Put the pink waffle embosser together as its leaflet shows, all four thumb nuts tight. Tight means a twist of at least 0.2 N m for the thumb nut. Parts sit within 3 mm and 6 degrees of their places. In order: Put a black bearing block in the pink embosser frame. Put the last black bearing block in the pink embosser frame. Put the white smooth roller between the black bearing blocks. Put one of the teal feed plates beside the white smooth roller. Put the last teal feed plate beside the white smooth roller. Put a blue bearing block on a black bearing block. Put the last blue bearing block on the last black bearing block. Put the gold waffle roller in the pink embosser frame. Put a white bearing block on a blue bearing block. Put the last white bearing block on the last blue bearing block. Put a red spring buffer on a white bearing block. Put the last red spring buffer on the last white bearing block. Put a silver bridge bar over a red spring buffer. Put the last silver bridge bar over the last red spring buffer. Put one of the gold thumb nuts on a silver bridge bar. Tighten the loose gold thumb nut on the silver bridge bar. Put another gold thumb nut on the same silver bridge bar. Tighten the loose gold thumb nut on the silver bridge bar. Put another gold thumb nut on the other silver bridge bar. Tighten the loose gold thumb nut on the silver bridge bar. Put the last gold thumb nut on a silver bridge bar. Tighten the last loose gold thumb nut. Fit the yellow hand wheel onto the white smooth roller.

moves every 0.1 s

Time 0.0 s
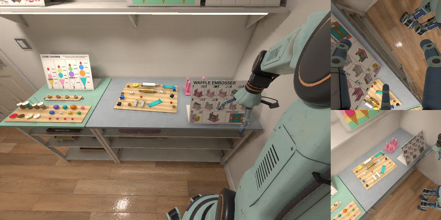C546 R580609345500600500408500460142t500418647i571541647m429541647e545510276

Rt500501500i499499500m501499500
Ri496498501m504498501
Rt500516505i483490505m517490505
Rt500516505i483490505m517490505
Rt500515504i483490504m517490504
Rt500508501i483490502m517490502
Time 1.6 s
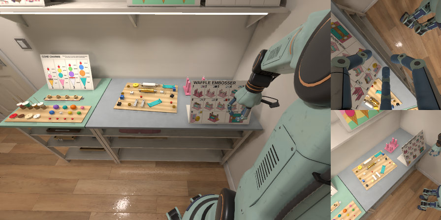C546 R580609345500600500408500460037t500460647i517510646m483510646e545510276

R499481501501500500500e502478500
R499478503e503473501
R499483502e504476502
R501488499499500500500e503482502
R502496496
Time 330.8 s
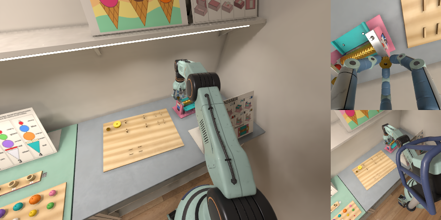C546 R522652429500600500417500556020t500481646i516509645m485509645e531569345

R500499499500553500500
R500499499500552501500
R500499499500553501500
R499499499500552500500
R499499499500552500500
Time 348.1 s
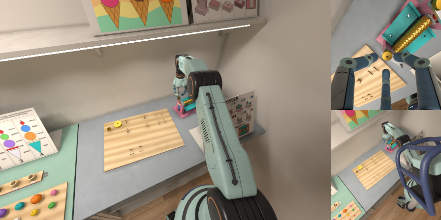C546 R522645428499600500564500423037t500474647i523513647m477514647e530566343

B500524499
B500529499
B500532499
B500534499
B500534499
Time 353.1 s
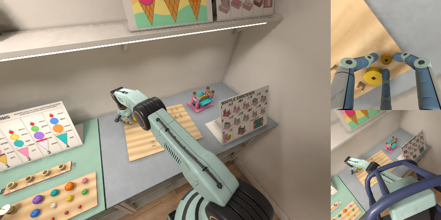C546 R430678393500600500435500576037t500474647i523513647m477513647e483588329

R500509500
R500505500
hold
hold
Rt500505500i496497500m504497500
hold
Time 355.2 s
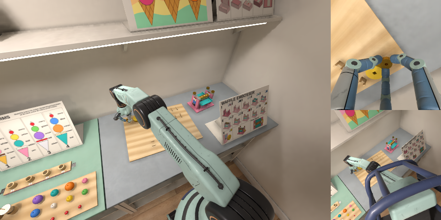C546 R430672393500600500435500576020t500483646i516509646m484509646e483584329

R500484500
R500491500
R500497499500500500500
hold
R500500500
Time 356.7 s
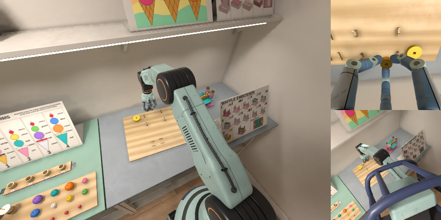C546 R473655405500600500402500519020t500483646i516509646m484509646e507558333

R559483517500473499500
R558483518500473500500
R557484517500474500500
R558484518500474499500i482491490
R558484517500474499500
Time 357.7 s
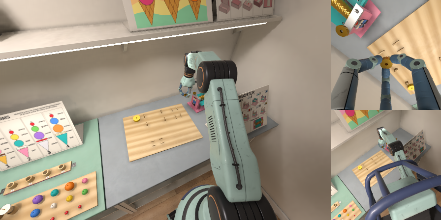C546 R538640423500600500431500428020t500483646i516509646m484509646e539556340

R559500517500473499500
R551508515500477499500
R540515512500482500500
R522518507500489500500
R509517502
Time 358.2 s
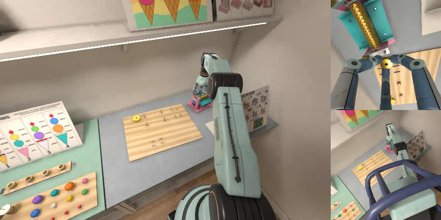C546 R561643430499600499461499408020t500483646i516509646m484509646e551570345

R502510500501499499500
hold
R499500500
hold
hold
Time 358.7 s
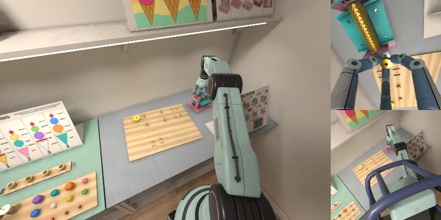C546 R562647430500600500463500407020t500483646i516509646m484509646e551570346

R499503502
R499507503500501500500
R500509502
R500508501
hold
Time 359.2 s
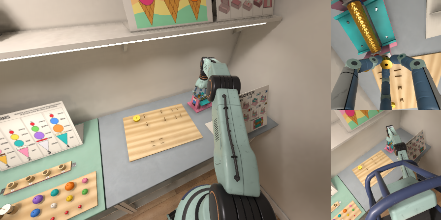C546 R562650431500600500463500407020t500483646i516509646m484509646e551572347

R500505500
hold
Ri483491491m519492490
hold
R500502500
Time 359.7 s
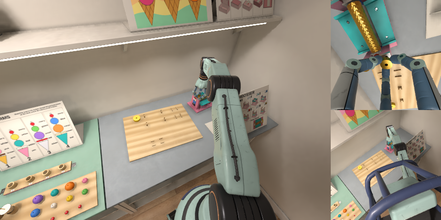C546 R562650431500600500463500407020t500483646i516509646m484509646e551572347

R500499500
R500497500
R500496500
R500496500
hold
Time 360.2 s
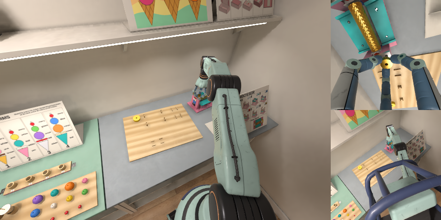C546 R562648431500600500463500407020t500483646i516510646m484509646e551572346

hold
hold
R501503500
R501506500499499500500
R501506500
R500505500
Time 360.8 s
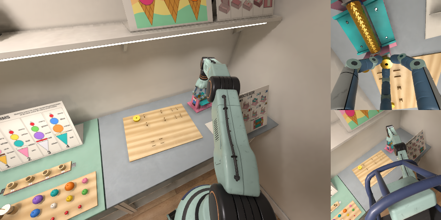C546 R562650431500600499463499407020t500483646i516510646m484509646e551573347

R500503500
hold
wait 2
R500502500
R500504500t500511495
hold
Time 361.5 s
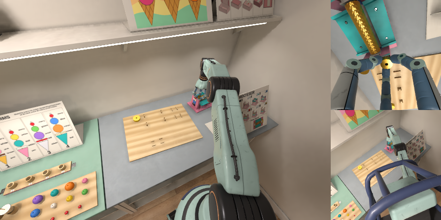C546 R562651431500600499463499407020t500483646i516509646m484509646e551574347

R500502500
hold
hold
R499502500500508500500
R499501499500518500500
R499501499500533500500
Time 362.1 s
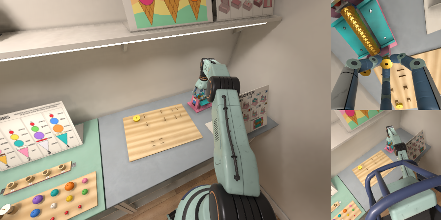C546 R562651431500600499446500416020t500483646i517508646m485510646e551574347

R499501500500547500500
R499501500500553500500i481493490m517490490
R499501500500555500500
R499501500500554500500
R499501500500555500500
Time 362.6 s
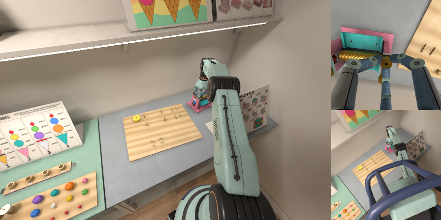C546 R562651431500600500400500499020t500483646i517508646m485509646e551574347

R499501500500555500500
R499501500500555500500
R499501500500555500500
R499501500500555500500t500513494i481494490
R498501501500555500500
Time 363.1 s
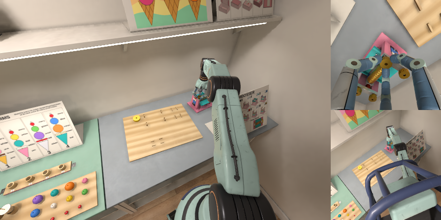C546 R562651431500600499447500585020t500483646i516509646m484509646e551573347

R498501501500554500500
R499501501500554500500
R499501501500553500500
R499501501501555500500
R499501501501554499500
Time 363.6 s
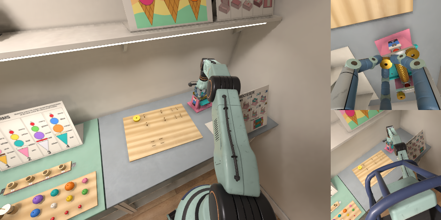C546 R562651431500600500545500589020t500483646i516509646m484508646e551573347

R499501501500554500500
R500501501500555500500
R500501501500554500500i483492491
R500501501500554500500
R500501501501554500500
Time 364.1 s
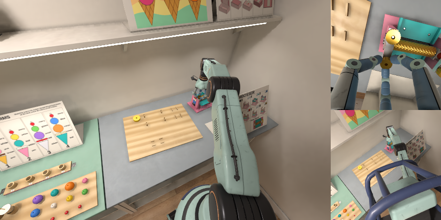C546 R562652431500600499598501519020t500483646i515510646m484509646e551574347

R500501501501555499500
R500501500500555499500
R500501500500555500500
R500501500500555500500
R500501500500554500500
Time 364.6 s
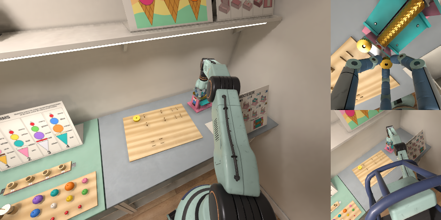C546 R562652431500600499559500419020t500483646i516510646m484509646e551573347

R500501500500554500500
R500501500500550499500
R500501500500531499500
R499501500500511500500
hold
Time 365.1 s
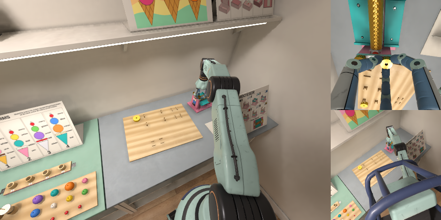C546 R562652431500600500504500400020t500483646i516509646m484509646e551573347

hold
R499500500t500509496i486494494m514493493
R499500500500498500500t500503499i495498498m505498498
R499499499500492500500t500499500i501500500m499500500
R499499499500483500500t500497500i502501500m497502500
R500500499500466500500t500496500i504502500m496503500
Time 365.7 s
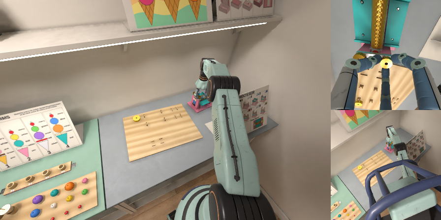C546 R562651431500600500512500401023t500481646i518510646m483509646e551573347

R500500500500452500500
R500499501500447500500m498501500
R500500500500445500500t500498500i501501500m499501500
R500500500500445501500t500497500m499501500
R500500500499445501500
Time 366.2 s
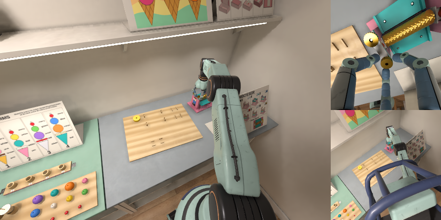C546 R562651431500600500591500458031t500477646i521512646m480512646e551572347

R501500500500445500500
R500500500500445500500
R500500500500445500500
R500501500500446500500
R500500500500445500500
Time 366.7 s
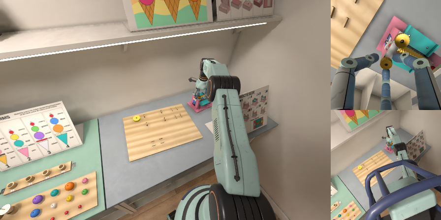C546 R562652431500600500582500557033t500475646i521512646m479513646e551573347

R500500500499445500500
R500500500499446500500
R500500500500445501500
R500500500500445501500
R500500500500446500500
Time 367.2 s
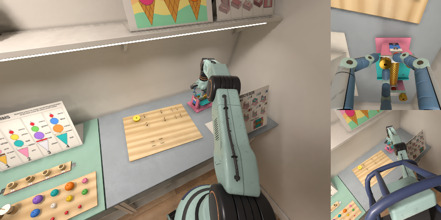C546 R562651431500600500492500600033t500475646i521512646m479513646e551573347

R500501500500446500500
R500500500500445500500
R500500500500445500500
R500500500500445500500
R500500500499445500500
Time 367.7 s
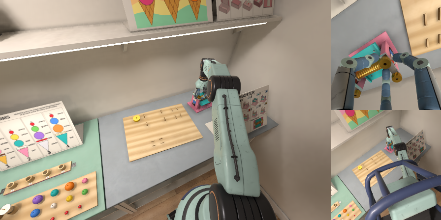C546 R562652431500600500410500545033t500475646i521512646m479513646e551573347

R500500500499445500500
R500501500500444500500
R500501500500445500500
R500500500500446500500
R500500500500445500500
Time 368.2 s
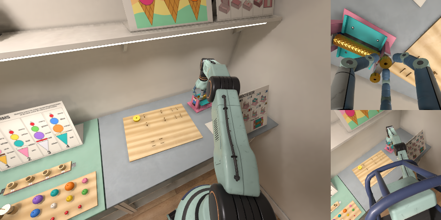C546 R562652431500600499416500445033t500475646i521512646m479513646e551573347

R500500500500445500500
R500500500500450500500
R500500500500469500500
hold
R500500500500498500500
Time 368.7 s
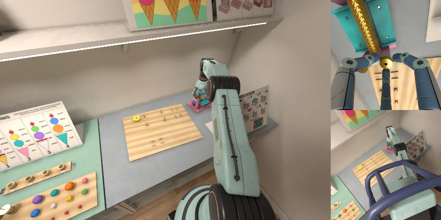C546 R562652431500600500471500404033t500475646i521512646m479513646e551573347

hold
hold
Rt500505500i496498500m503498500
hold
Ri496498500
Rt500503500i497498500m503498500
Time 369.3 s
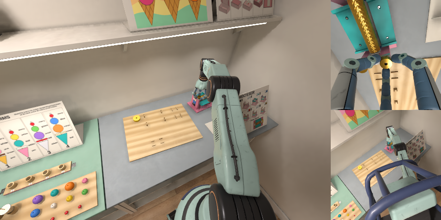C546 R562652431500600499471500404027t500479646i518511647m481511646e551573347

Rt500504499i495497498m504497499
Rt500509496i489493494m510494495
R500500500500504500500t500507497i490494495m508495496
R500500500500522500500m506496497
R500500500500541500500t500507497i490494495m507496497
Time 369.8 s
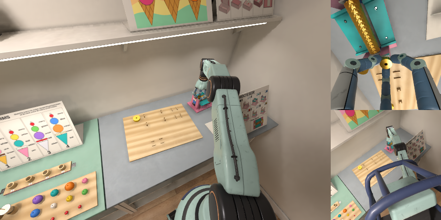C546 R562652431500600499458500409021t500481646i517510646m485509645e551573347

R500500500500551500500t500508496i489494494m508495496
R500500500500553500500t500509496i487493494m509494495
R500500500500553500500t500510495i486492493m510494494
R499499500500553500500t500512495i485491492m512493493
R499499499500552500500
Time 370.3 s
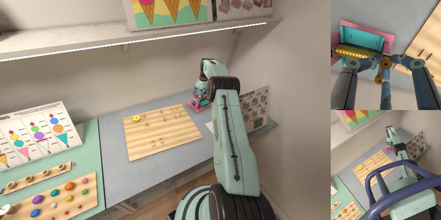C546 R562652431500600499401500484021t500481646i516509646m485509645e551574347

R499499499500552500500t500512494
R500499499500553500500
R499499500500553499500
R499499500500553499500
R499499499500553500500m513493493
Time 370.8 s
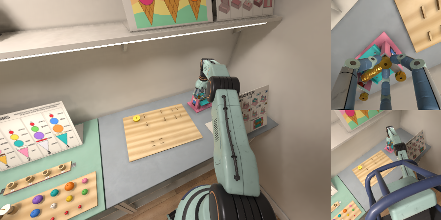C546 R562652431500600499426501567020t500481646i516509646m485508645e551574347

R499499499501552500500t500513494i485491491
R499499500501552500500
R499499500500553500500i484491491m514492492
R499499500500553500500
R499499500500553500500
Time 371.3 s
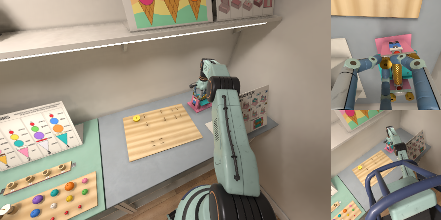C546 R562652431500600499526501597020t500482646i515510645m484508645e551573347

R499499500500552500500
R499499500501552500500
R499499500501552500500
R499499500500553500500
R499499500500552500500
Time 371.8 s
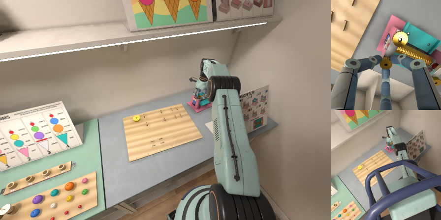C546 R562652431500600500591500541020t500482646i515510646m484509645e551573347

R499499500500552499500
R499499500500552499500i485490491m514493492
R499499500500552500500
R499499500501553500500
R499499500501553500500
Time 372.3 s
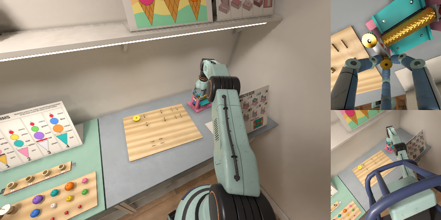C546 R562652431500600500579500439020t500482645i516510646m485510645e551573347

R499499500500553500500
R500499500500553500500
R500499500500548500500
R500499500500531500500
Ri483490490m513491493
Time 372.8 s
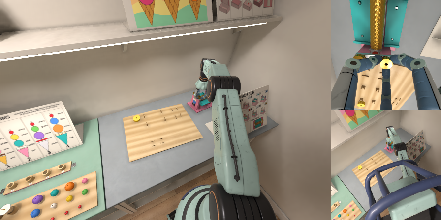C546 R562652431500600500506500400020t500482645i517510646m485510645e551573347

R500499500500502500500t500510495i485492492m510492494
Rt500507496i488493494m507494496
hold
Rt500508496
Rt500509496i487492493m509494495
Rt500510496i486492493m510493495
R499498500m511493495
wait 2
Rt500511495i484491492m511493494
Ri483490491m512492493
R500498500t500506498i491495496m506496497
Rt500499500i500499500m500499500
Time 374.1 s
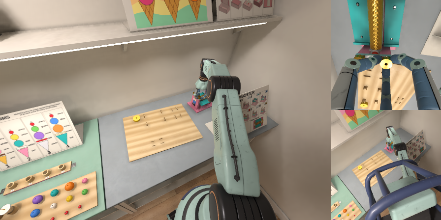C546 R562652431500600500504500400021t500482646i517510646m485509645e551573346

R500497500500496500500t500498500i502501500m498501500
R500497500500488500500t500496500i503502500m497502500
R500499500500475500500
R500500500500459500500t500498500
R500501500500449500500t500498500i501501500m498501500
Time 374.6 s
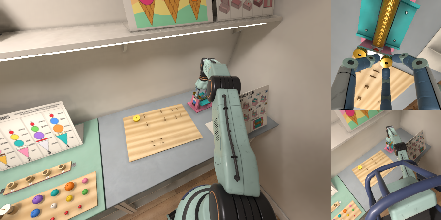C546 R562651431500600500531500405028t500478646i520512646m482511646e551573347

R500500500500445500500i501501500m497501501
R500500500500445500500t500498500
R500500500500445500500i501500500
R500500500500445500500i501500500
R500500500499445500500
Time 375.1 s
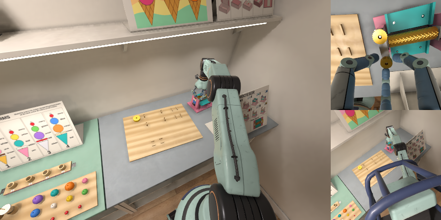C546 R562651431500600500599500488033t500475646i521512646m479512646e551572346

R500500500499445500500
R500501500500445501500
R500500500500446501500
R501500500500445500500
R500500500500445500500
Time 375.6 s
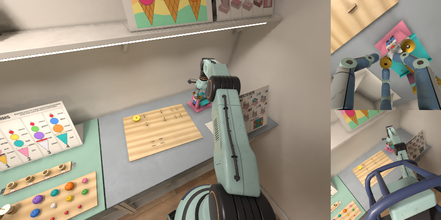C546 R562651431500600500569500573033t500475646i521512647m479512646e551573347

R500500500500446500500
R500500500500445500500
R500500500499444500500
R500500500499445500500
R500500500500445500500
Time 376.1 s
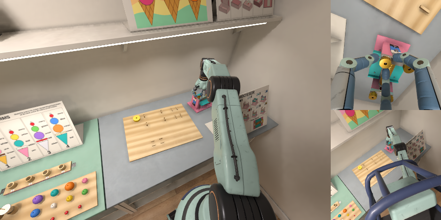C546 R562651431500600499463501593033t500475646i521512647m479512646e551573347

R500500500500445500500
R500500500500445500500
R500500500500445500500
R500500500500446500500
R500500500499445500500
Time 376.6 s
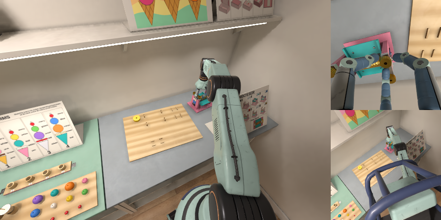C546 R562651431500600500401500516033t500475646i521512647m479512646e551572346

R500500500499445500500
R500500500500444500500
R500500500500445501500
R500500500500445500500
R500501500500445500500
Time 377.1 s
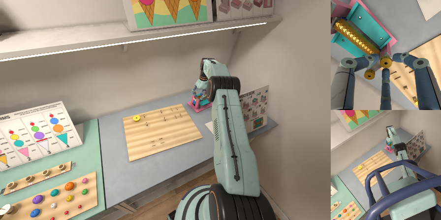C546 R562651431500600500436500423033t500475646i521512647m479512646e551573347

R499500500500458500500
R500500500500479500500
hold
hold
hold
hold
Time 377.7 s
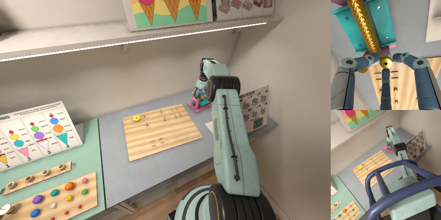C546 R562652431500600500471500404033t500475646i521512647m479512646e551573347

Rt500504500i496498500m504498500
hold
Ri496498500m504498500
Rt500504501i497498500m503498500
Rt500504498i493496497m507496497
Rt500510496i487492493m513492493
